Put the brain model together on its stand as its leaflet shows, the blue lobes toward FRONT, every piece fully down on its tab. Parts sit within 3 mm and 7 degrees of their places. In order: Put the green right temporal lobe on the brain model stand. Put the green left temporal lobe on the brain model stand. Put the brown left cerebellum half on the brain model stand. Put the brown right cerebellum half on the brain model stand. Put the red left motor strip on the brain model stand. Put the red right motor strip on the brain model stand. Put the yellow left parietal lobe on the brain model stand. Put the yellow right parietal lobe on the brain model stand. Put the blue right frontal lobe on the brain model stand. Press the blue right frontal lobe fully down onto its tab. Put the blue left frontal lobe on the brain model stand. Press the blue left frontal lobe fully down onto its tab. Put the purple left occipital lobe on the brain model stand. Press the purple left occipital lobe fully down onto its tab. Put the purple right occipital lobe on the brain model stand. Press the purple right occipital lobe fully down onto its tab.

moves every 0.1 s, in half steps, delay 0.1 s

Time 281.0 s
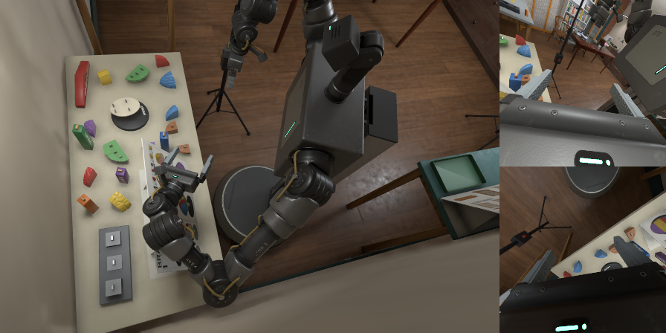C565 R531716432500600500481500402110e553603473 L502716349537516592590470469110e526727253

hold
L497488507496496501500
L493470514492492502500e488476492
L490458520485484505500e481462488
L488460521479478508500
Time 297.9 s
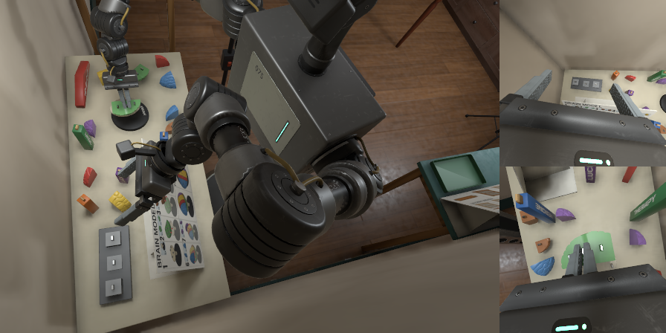C565 R437751408515588455404502471005e452647477 L465659292438571466484531594110e522580267

R511518538496476500500
R507520522498486499500
R502520508
R501514503500500500500
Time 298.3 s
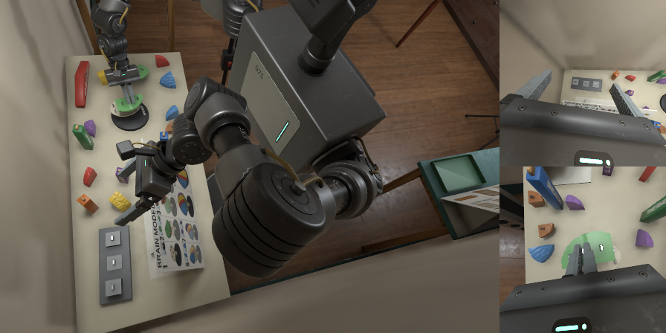C565 R439755414522587455410501457005e453648479 L465659292438571466484531594110e522580267

hold
hold
hold
hold
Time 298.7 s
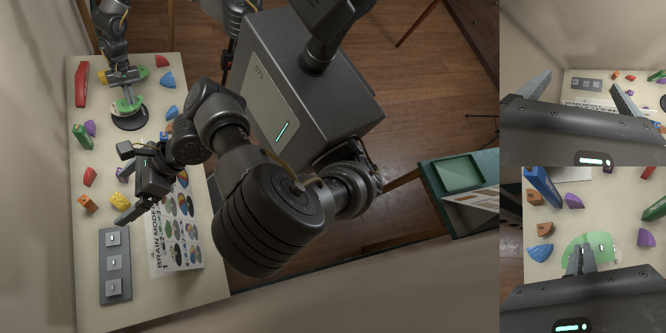C565 R439756415521587455409501458005e453649478 L465659292438571466484531594110e522580267

R501500498
hold
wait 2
R501502498500498500500
R501504498
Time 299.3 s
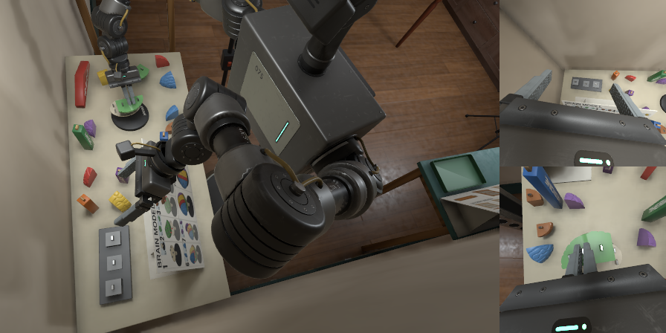C565 R439756414521587455409501458005e453649478 L465659292438571466484531594110e522580267

R501504498500498500500
R501502498
R501504498
R501508498
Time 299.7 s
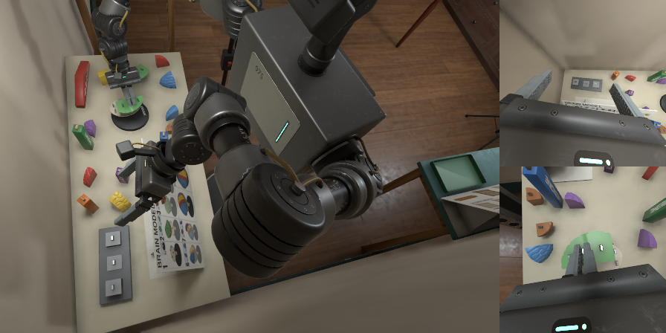C565 R439757414522587455410501457005e452650477 L465659292438571466484531594110e522580267

R500510500
R500510500
R500510500
R500510500
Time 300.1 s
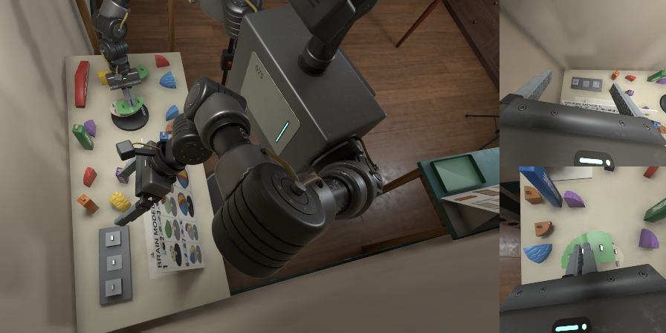C565 R439759414522587455410501457005e452651476 L465659292438571466484531594110e522580267

hold
hold
hold
R501500498500500500515
R500498500
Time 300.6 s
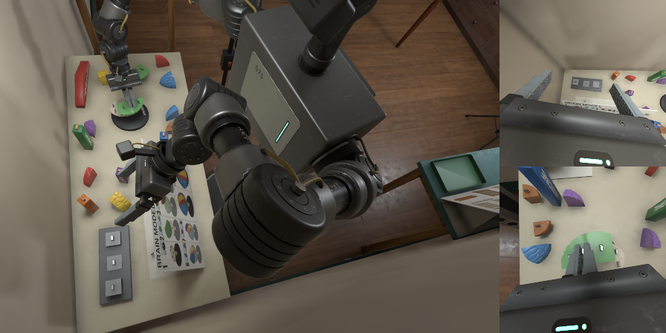C565 R439761414522587455410501457005e451651476 L465659292438571466484531594110e522580267

R500490500
R499480502
R498474504
R500474504
